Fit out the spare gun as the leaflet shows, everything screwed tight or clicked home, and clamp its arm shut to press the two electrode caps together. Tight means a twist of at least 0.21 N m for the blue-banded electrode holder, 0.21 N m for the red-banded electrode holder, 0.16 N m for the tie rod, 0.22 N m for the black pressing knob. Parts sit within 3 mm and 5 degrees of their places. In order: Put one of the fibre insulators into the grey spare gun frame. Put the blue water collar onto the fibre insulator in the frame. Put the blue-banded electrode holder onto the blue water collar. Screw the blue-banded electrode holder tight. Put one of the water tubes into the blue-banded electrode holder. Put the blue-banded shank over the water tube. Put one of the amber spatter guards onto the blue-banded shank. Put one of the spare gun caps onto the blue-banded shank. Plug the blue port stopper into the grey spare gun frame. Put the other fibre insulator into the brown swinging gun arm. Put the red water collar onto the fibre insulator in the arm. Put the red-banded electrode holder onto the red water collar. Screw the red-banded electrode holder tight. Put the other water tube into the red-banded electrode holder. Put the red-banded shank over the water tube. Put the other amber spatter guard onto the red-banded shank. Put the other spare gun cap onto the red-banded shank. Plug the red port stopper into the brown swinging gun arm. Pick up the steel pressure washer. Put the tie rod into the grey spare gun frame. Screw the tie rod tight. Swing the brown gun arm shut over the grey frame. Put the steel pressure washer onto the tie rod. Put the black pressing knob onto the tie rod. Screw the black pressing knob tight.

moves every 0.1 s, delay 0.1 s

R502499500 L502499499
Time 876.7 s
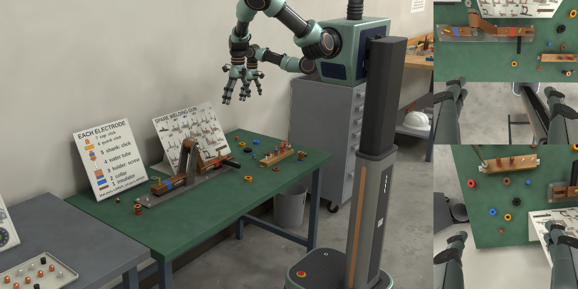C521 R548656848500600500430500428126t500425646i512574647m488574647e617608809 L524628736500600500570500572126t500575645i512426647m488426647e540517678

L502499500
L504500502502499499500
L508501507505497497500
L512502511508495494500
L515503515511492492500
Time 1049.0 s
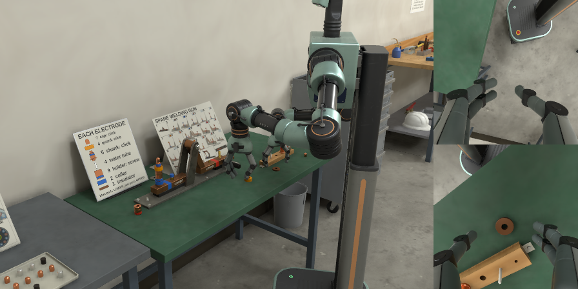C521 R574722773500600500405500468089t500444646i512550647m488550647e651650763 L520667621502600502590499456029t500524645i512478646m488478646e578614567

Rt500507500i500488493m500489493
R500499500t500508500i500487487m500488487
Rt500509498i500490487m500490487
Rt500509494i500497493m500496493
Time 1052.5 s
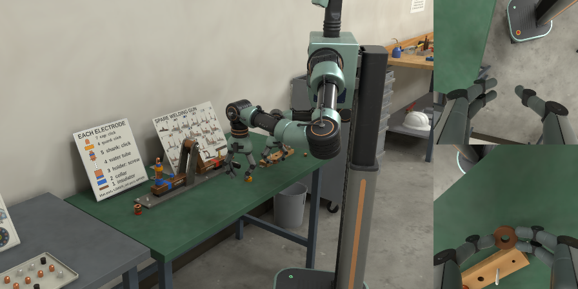C521 R569720774500600500403500474029t500476629i512522631m488521631e645653763 L520667621502600502590499456029t500524645i512478646m488478646e578614567

R455484503500514500500
R450486504500516500500
R450487504500517500500
R450486504500516500500
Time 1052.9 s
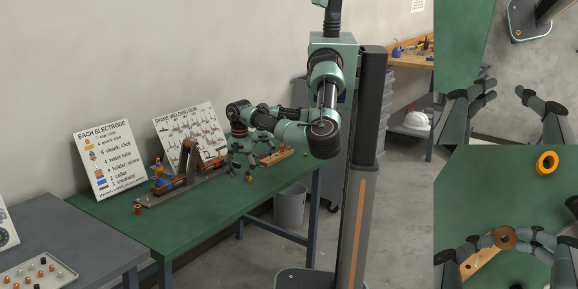C521 R549714775500600500400500495029t500476629i512522631m488521631e625658761 L520667621502600502590499456029t500524645i512478646m488478646e578614567

R450486504500516500500
R450486504500516501500
R451487504500516501500
R450486504500517501500
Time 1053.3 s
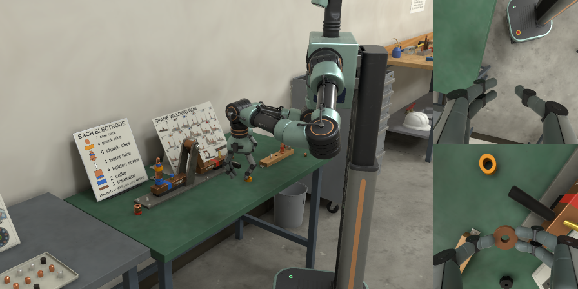C521 R528708777500600500402500519029t500476629i512522631m488521631e603657761 L520667621502600502590499456029t500524645i512478646m488478646e578613567

R450486504500517500500
R454488504500515500500
R466496503500511501500
R479503503500507501500t500510497i500490496m500491496
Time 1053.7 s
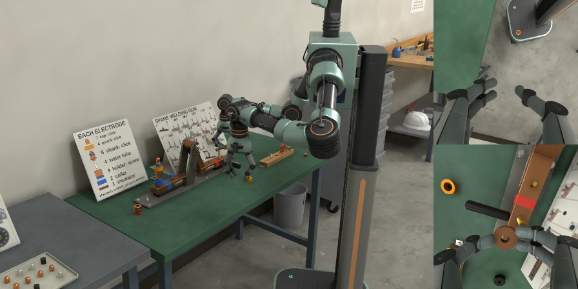C521 R507704778501600500409501540029t500476629i512522631m488521631e584651763 L520667621502600502590499456029t500524645i512478646m488478646e578613567

R491504502
R498501501500501501500
hold
hold
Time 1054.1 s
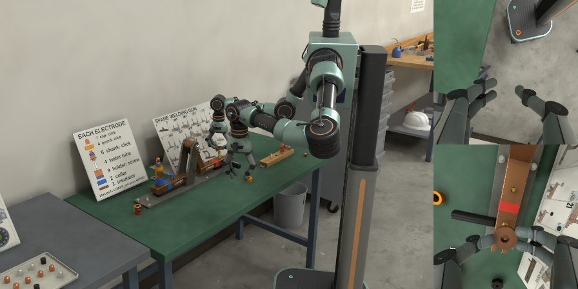C521 R503705779500600500411500545029t500476630i512522631m488521631e581650763 L520667621502600502590499456029t500524645i512478646m488478646e578613567

hold
hold
hold
R502504501
R502509501
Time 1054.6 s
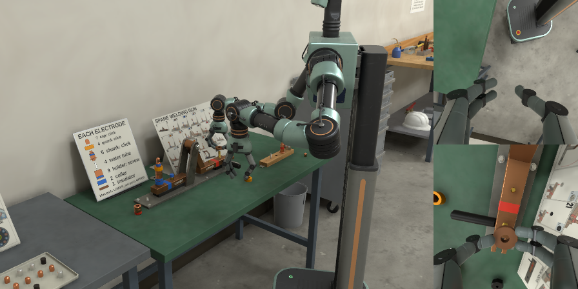C521 R503706779500600500411500545029t500476630i512522631m488521631e581650763 L520667621502600502590499456029t500524645i512478646m488478646e578613567

R502511501
R501508501
R501504501
R501501501500500500500
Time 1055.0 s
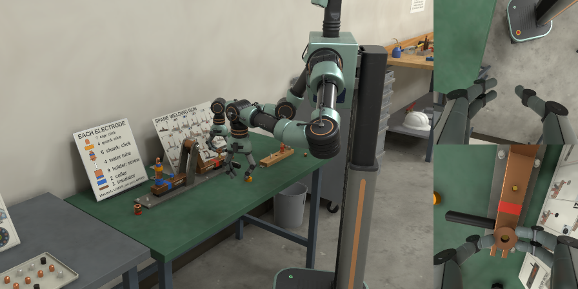C521 R504710779500600500411500545029t500476630i512522631m488521631e582650763 L520667621502600502590499456029t500524645i512478646m488478646e578613567

hold
hold
R501506500
R501513500
R501515501
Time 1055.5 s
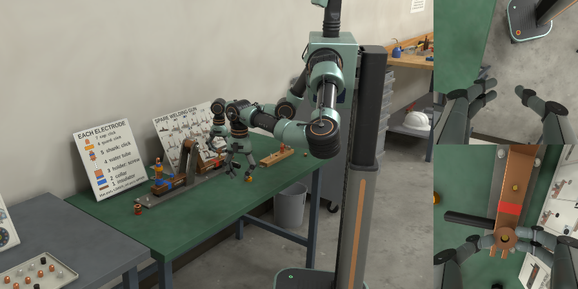C521 R504712779501600500411501545029t500476630i512522631m488521631e581650763 L520667621502600502590499456029t500524645i512478646m488478646e578613567

R501512501
R501510501
R502508500
R501504500
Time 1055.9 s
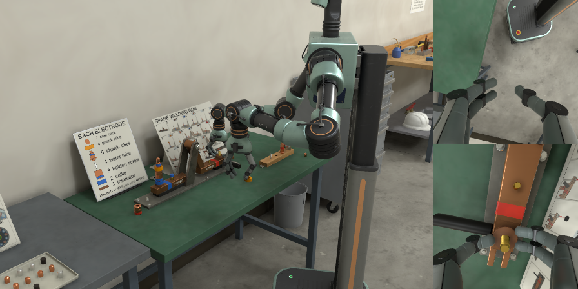C521 R504717779501600500411501545029t500476630i512522631m488521631e581650763 L520667621502600502590499456029t500524645i512478646m488478646e578613567

hold
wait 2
Rt500505498i500495497m500495498
Rt500501500i500499500m500499500
Rt500498500i500502500m500502500
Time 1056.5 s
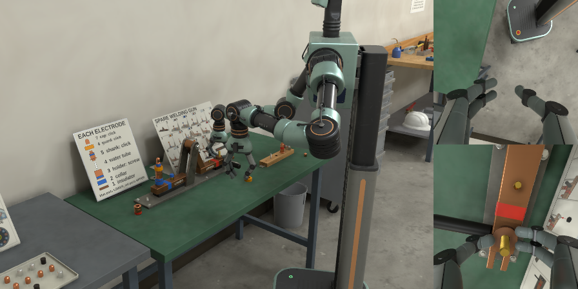C521 R503717779500600500411500545030t500475630i512522631m488521631e581650763 L520667621502600502590499456029t500524645i512478646m488478646e578613567

Rt500497500i500503500m500503500
Rt500496500i500505500m500504500
Rt500492500i500510500m500509500
Rt500491501i500511500m500511500
Rt500492501i500511500m500510500
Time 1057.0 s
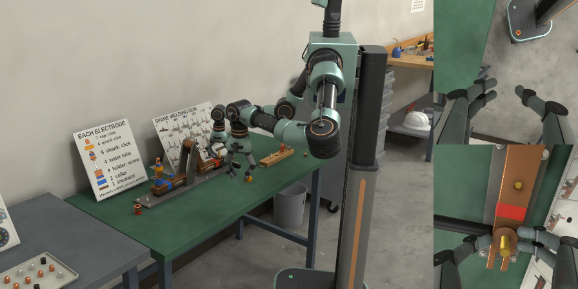C521 R503718779500600500411500545041t500469629i512527630m488527630e581650763 L520667621502600502590499456029t500524645i512478646m488478646e578613567

Rt500497500m500504500
Rt500501499i500503500m500500501
R502492502t500503499i500498500m500498500
R503479503t500502500
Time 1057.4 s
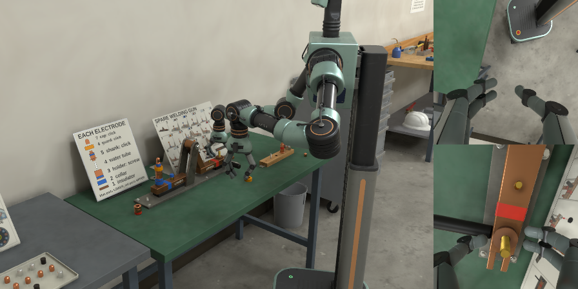C521 R504718779500600500411501545052t500465630i512536630m488533631e581650763 L520667621502600502590499456029t500524645i512478646m488478646e578613567

R511472508i500497500
R521475516
R532485524
R539496531
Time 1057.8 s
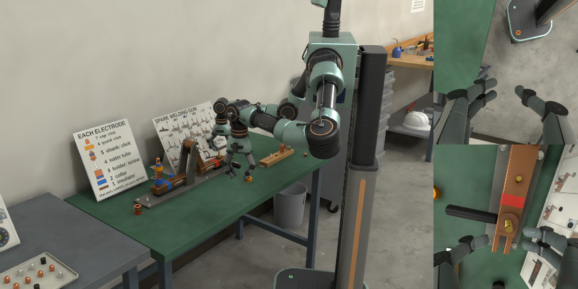C521 R509708783500600500411500545049t500466630i512533630m488532631e589653768 L520667621502600502590499456029t500524645i512478646m488478646e578613567

R543503534
R544505534
R544505534
R543505533
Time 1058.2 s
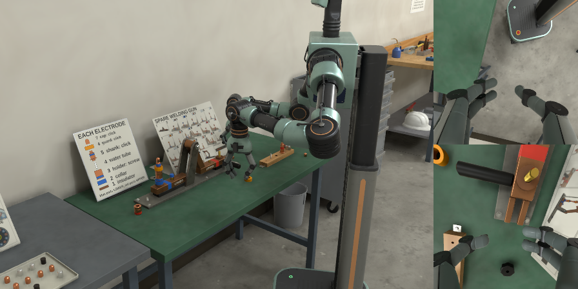C521 R528709797500600500411500545049t500466630i512533630m488532631e607653782 L520667621502600502590499456029t500524645i512478646m488478646e578613567

R543505533
R544505534
R539504530
R531503524
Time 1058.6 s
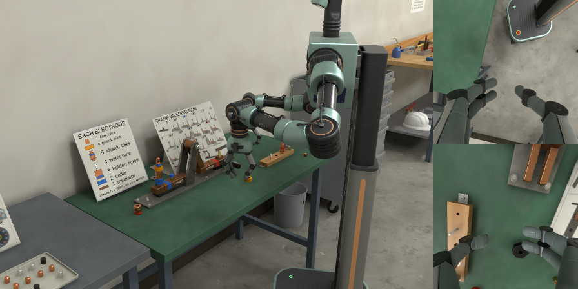C521 R545711811500600500411500545049t500466630i512533630m488532631e625646798 L520667621502600502590499456029t500524645i512478646m488478646e578613567

R520501515
R509500506
R503500501
hold
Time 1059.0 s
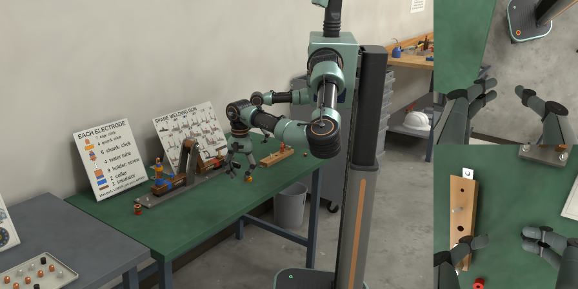C521 R552712816500600500411500545049t500466630i512533630m488532631e630642802 L520667621502600502590499456029t500524645i512478646m488478646e578614567

R501499500
hold
hold
hold
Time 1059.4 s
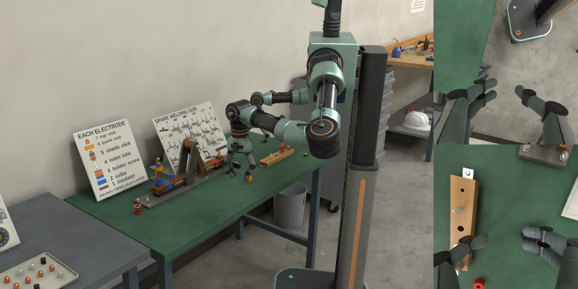C521 R553712817500600500411500545049t500466630i512533630m488532631e630642802 L520667621502600502590499456029t500524645i512478646m488478646e578613567

R500499499
hold
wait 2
Rt500499502i500501502m500502502
Rt500491510i500510510m500511510
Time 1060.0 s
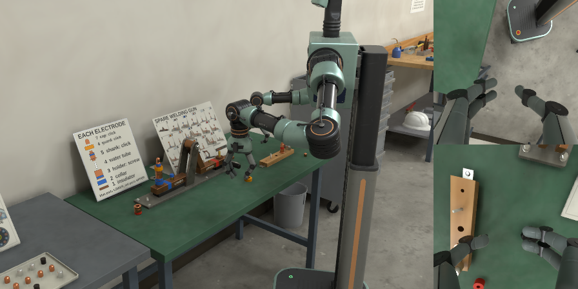C521 R552712816500600500411500545049t500466630i512533631m488532631e630642802 L520667621502600502590499456029t500524645i512478646m488478646e578613567

Rt500477516i500525516m500526516
Rt500464513i500531514m500531514
Rt500472508i500527508m500527508
Rt500481501
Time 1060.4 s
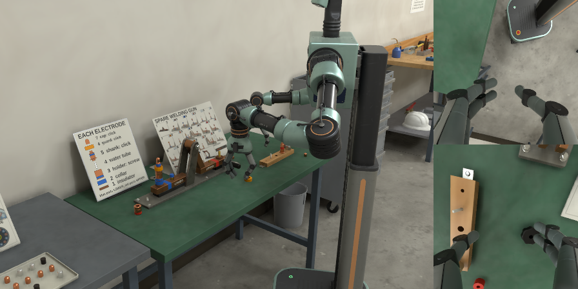C521 R552712816500600500411500545113t500434646i512564647m488564647e630642802 L520667621502600502590499456029t500524645i512478646m488478646e578613567

Rt500491499i500510499m500510499
Ri500505499m500505499
hold
R501497500 L501497500
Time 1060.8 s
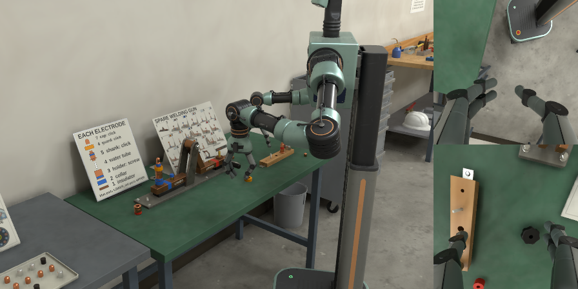C521 R552712816500600500411500545126t500425646i512573646m488574647e630642802 L520667621502600502590499456029t500524645i512478646m488478646e578613567

R501490500e500492499 L501490500e500492500
R501482500e500483499 L501482500e500483500
R501476500e500478500 L502476499e499475499
R501474500e500477501 L502474499e498473498
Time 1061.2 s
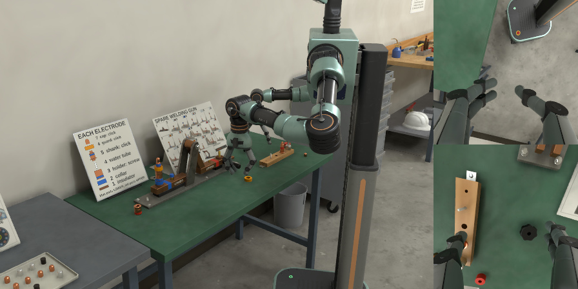C521 R552705816500600500411500545126t500425645i512574646m488574647e630635803 L520660621502600502590499456029t500524645i512478646m488478646e578606567

R501477500e500479500 L501477500e499478500
R501483500e499482497 L501483500e502486503
R501491500e499489496 L501491500e503494503
hold
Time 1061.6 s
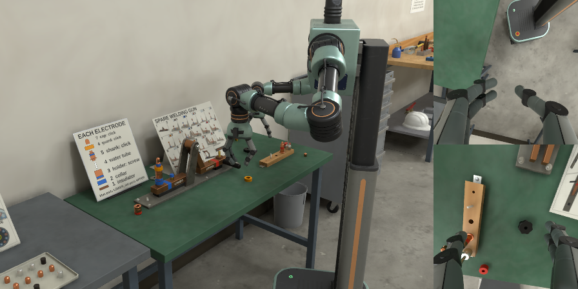C521 R552698816500600500411500545126t500425645i512574646m488574647e630628802 L520653621502600502590499456029t500524645i512478646m488478646e578600567

hold
hold
hold
R502482502t500504500i500496500m500496500
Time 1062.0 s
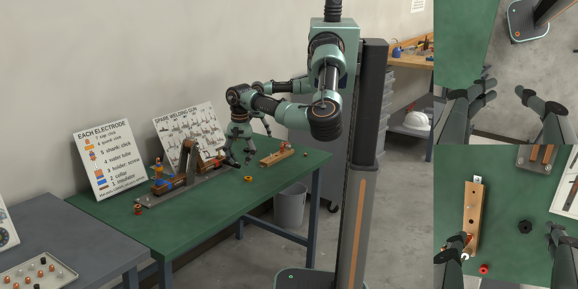C521 R552698816500600500411500545126t500425645i512574646m488574647e630628802 L520653621502600502590499456029t500524645i512478646m488478646e578600567

R505467507t500512500i500488500m500488500
R513470521t500512500i500488500m500488500
R522484534t500511500i500488500m500489500
R526498543500500500500t500508500i500489500m500489500
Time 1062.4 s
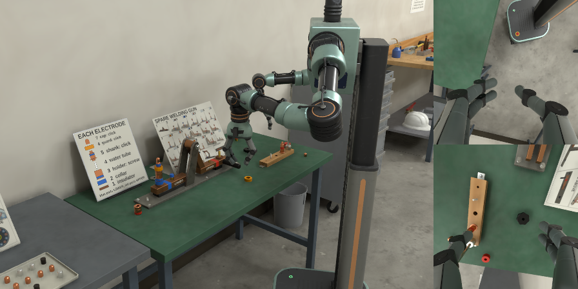C521 R557688824500600500411500545107t500437646i512561647m488561647e635614815 L520653621502600502590499456029t500524645i512478646m488478646e578600567

R527508544t500506500i500488500m500489500
R528512544t500505500i500488500m500489500
R527511544t500506500i500488500m500489500
R527511544t500507500i500488500m500489500
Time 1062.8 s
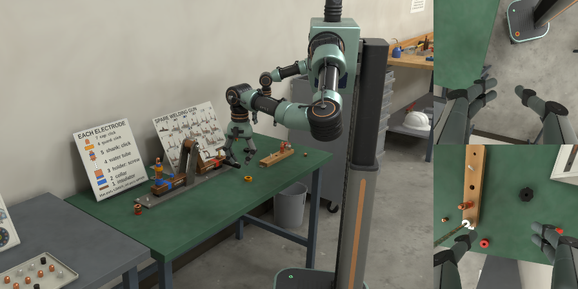C521 R569692843501600500411501545087t500444646i512547647m488549647e638600823 L520653621502600502590499456029t500524645i512478646m488478646e578600567

R527512543t500508500i500488500m500489500 L501499499
R530514541t500509500i500495500m500489500
R533517536t500509500i500495500m500495500
R537523520t500509500i500496500m500495500
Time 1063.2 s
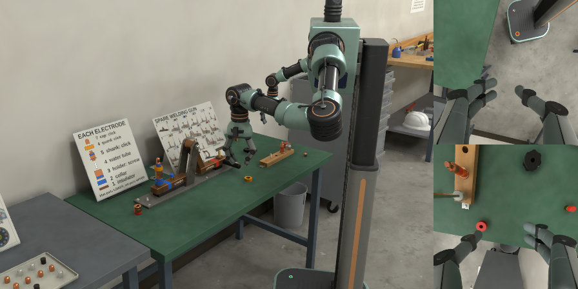C521 R581699860500600500411500545066t500454646i512538647m488537647e638599824 L520653621502600502590499456029t500524645i512478646m488478646e578600567

R540528503t500509500
R540529488t500500499i500498500
R536528479t500506499i500493499m500493499
R526525482t500501500i500499500m500499500
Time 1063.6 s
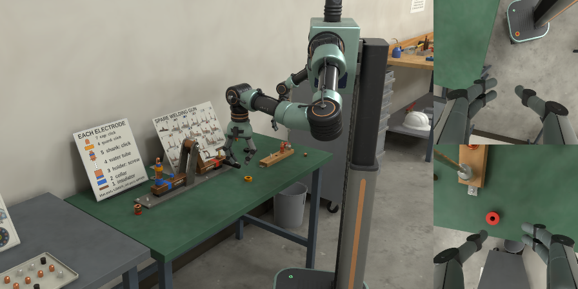C521 R597711858500600500411500545057t500460645i512534647m488534647e645601820 L520653621502600502590499456029t500524645i512478646m488478646e578600567

R515522488t500509499i500495499m500495499
R506513495t500503500i500503500m500502500
hold
R500499500
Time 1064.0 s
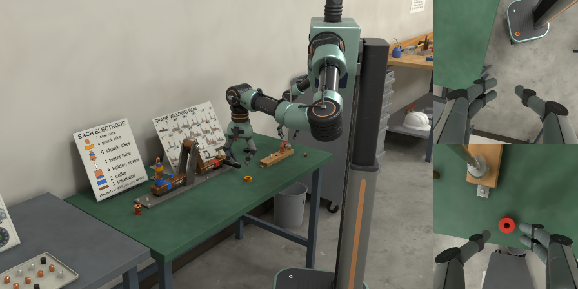C521 R601718855500600500411500545050t500466645i512533646m488532646e646606817 L520653621502600502590499456029t500524645i512478646m488478646e578600567

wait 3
R501499499
hold
R500499499
hold
hold
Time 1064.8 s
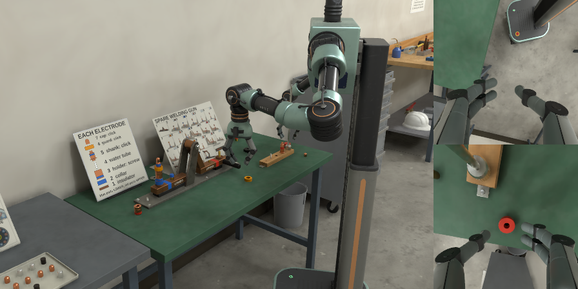C521 R601717854500600500410500545051t500465645i512534646m488533646e646606817 L520653621502600502590499456029t500524645i512478646m488478646e578600567

hold
R502507500
R502515500
R501518500
R501517500
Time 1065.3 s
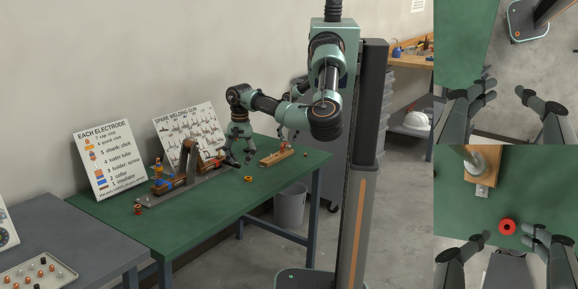C521 R601722855500600500411500545051t500465645i512534646m488533646e644611814 L520653621502600502590499456029t500524645i512478646m488478646e578600567

R501513500
R501510499
hold
R501501500
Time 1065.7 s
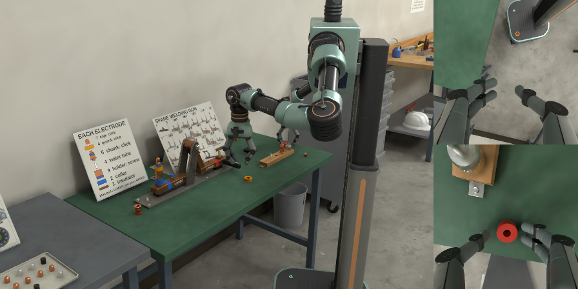C521 R601727854500600500411501545051t500465645i512534646m488533646e642616811 L520653621502600502590499456029t500524645i512478646m488478646e578600567

hold
hold
Rt500504500i500496500m500496500
Ri500495500m500495500
Rt500505500
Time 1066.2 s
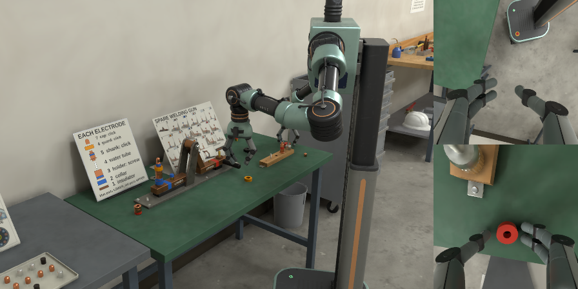C521 R601727855500600500411500545047t500468645i512532646m488531647e641616811 L520653621502600502590499456029t500524645i512478646m488478646e578600567

Rt500505500i500495500m500495500
Rt500505500i500495500m500495500
Rt500505500m500495500
Rt500505500i500496500m500495500
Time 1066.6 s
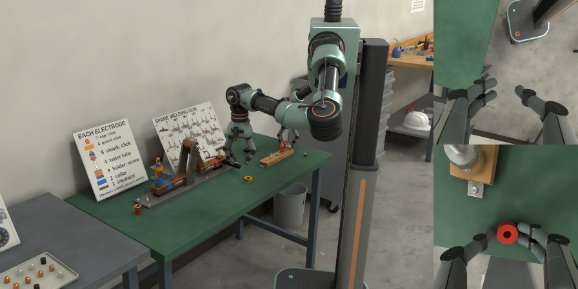C521 R601727855500600500411500545036t500473645i512526646m488526646e641616811 L520653621502600502590499456029t500524645i512478646m488478646e578600567

Rt500504500i500496500m500495500
Rt500504500i500496500m500495500
Rt500499500i500496500m500499500
Rt500499500i500496500m500501500
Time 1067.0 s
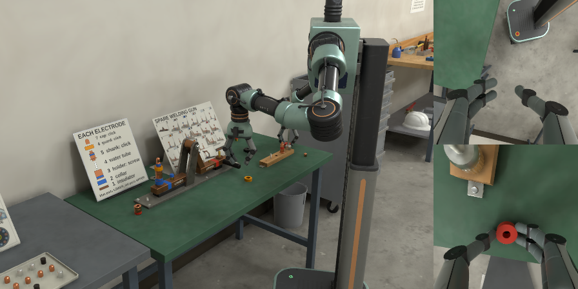C521 R601727855500600500410500545030t500476646i512523646m488523647e641616811 L520653621502600502590499456029t500524645i512478646m488478646e578600567

Rt500503499i500499500m500497499
Rt500509498i500497499m500493498
Rt500512497i500495499m500492498
R501498499t500509498i500496499m500494499
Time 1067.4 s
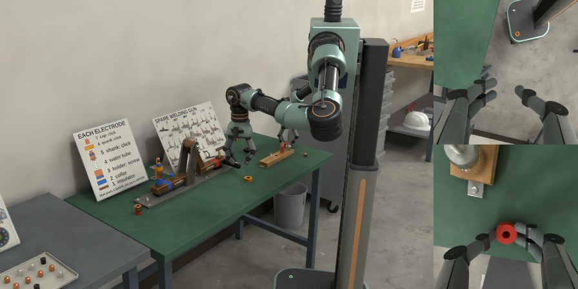C521 R601727855500600500410500545028t500477645i512522646m488522647e641616811 L520653621502600502590499456029t500524645i512478646m488478646e578600567

R501491500t500509497i500494498m500492498
R500483500
R500479499t500509497i500493498m500490497
R499478498500500501500t500510497i500493498
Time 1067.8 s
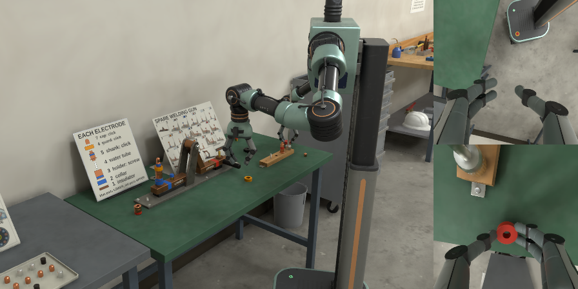C521 R601722855500600500410500545027t500478645i512522646m488522647e645610814 L520653621502600502590499456029t500524645i512478646m488478646e578600567

R498479498
R495478497499499501500i500492498
R489476493499497501500m500490497
R483475490499496502500t500511497
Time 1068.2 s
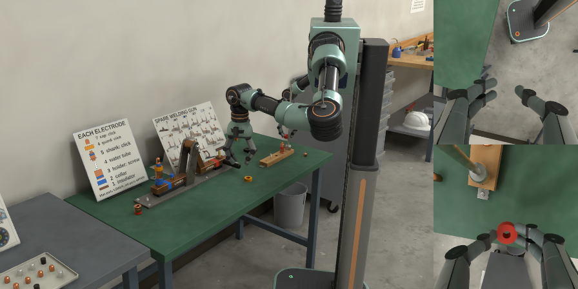C521 R598713853499600500410499543027t500478645i512522646m488522647e647600820 L520653621502600502590499456029t500524645i512478646m488478646e578600567

R472473484498494503500m500489497
R463472479497492504500t500511496
R458471476496491504500
R458473477496490504500t500512496i500491498m500489497
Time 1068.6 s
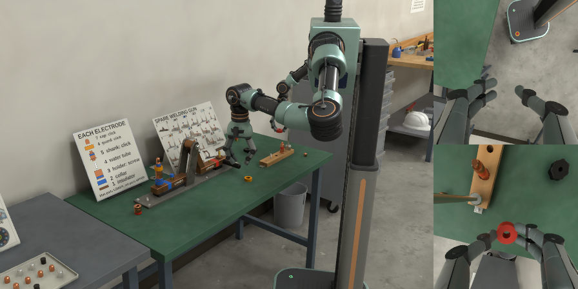C521 R584701845494600496406496533027t500478645i512521646m488522647e643590826 L520653621502600502590499456029t500524645i512478646m488478646e578600567

R457473476496490504500i500491497
R458475476496489502500t500513496m500488497
R460478475497486499500
R461482475498484495500
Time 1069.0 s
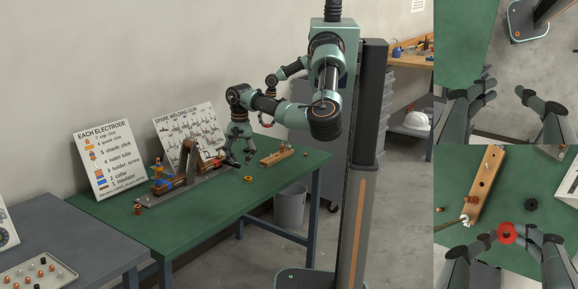C521 R565691835493599490401495516026t500478645i512521646m488522647e639598824 L520653621502600502590499456029t500524645i512478646m488478646e578600567

R461486474500482492500
R460490472502479489500
R461494469504480489500
R460497465506486492500
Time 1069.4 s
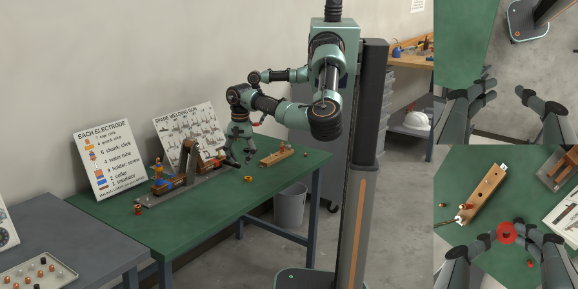C521 R549687824510599492401509488026t500478645i512521646m488522647e620624809 L520653621502600502590499456029t500524645i512478646m488478646e578600567

R461502462506495497500
R463508460506505503500
R464512460506512508500
R465514460506516510500
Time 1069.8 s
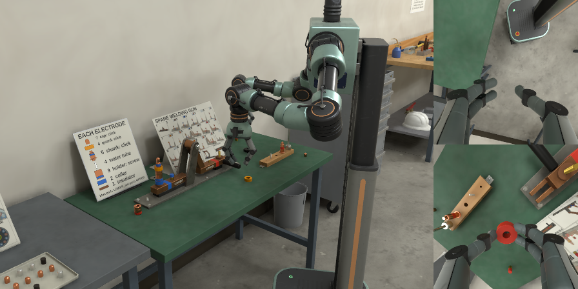C521 R532690807508600500401508493026t500478645i512521646m488522647e605636789 L520653621502600502590499456029t500524645i512478646m488478646e578599567

R465513461505517510500
R464513460505519508500
R464511460503520505500
R463508459499522502500
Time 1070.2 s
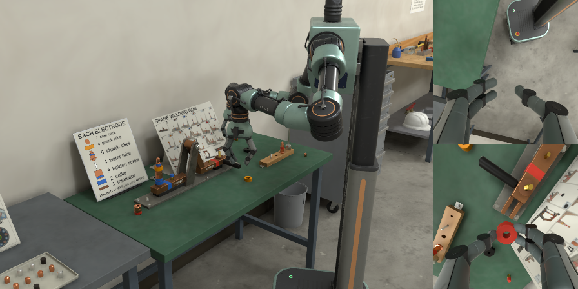C521 R516695791498600506402497520026t500478645i512521646m488522647e595640770 L520653621502600502590499456029t500524645i512478646m488478646e578600567

R466508463496522500500
R476510474496517499500
R487511485496510499500
R495506494498505500500
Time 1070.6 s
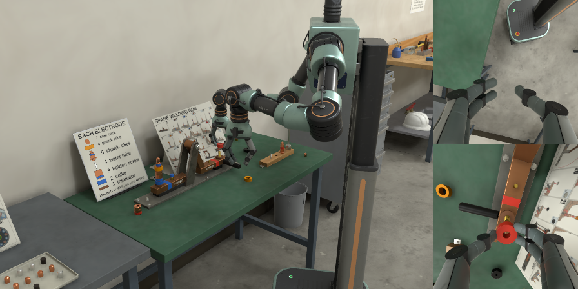C521 R504700779500600501410500544026t500478645i512521646m488522647e582637762 L519653621502600502590499456029t500524645i512478646m488478646e578599567

hold
hold
hold
R501500500
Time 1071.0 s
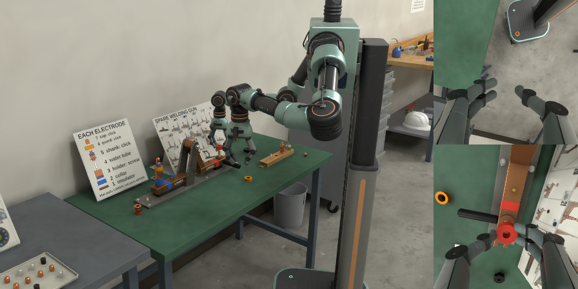C521 R504700778500600501411500545026t500478645i512521646m488522647e582637762 L520653621502600502590499456029t500524645i512478646m488478646e578599567

hold
R501502501
R501506501500499498500
R500509501
